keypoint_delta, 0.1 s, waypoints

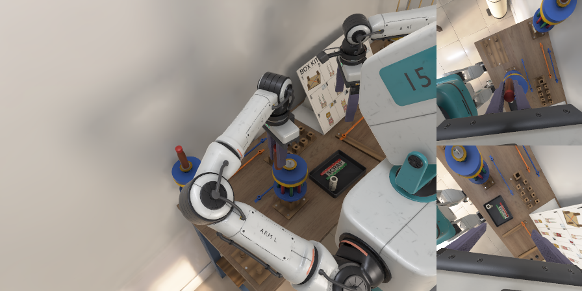R 275 759 773, 0 100 0, 2 0 100, 128. L 41 740 562, -1 100 -1, -47 0 88, 24. Base. Camera 1806, -13 75 65, 99 17 0

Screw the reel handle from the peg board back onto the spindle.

R499499501503500498503502498 L533506534512499481490500522 B500500500
